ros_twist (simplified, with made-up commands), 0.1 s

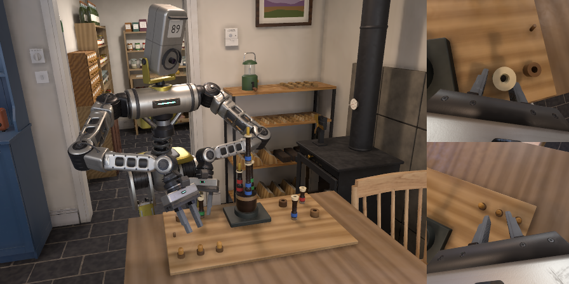R 585 -84 99, 52 19 -83, 35 -94 1, 34. L 411 12 34, 40 -30 -87, -59 -81 0, 42. Base. Camera 1415 -381 658, -87 39 -31, 42 91 -4

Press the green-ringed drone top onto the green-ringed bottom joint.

right_twist: {linear: {x: 0.000, y: 0.000, z: 0.000}, angular: {x: 0.00, y: 0.00, z: 0.00}}
right_gripper: {position: 0.034}
left_twist: {linear: {x: 0.000, y: 0.000, z: 0.000}, angular: {x: 0.00, y: 0.00, z: 0.00}}
left_gripper: {position: 0.006}
cmd_vel: {linear: {x: 0.000, y: 0.000}, angular: {z: 0.00}}
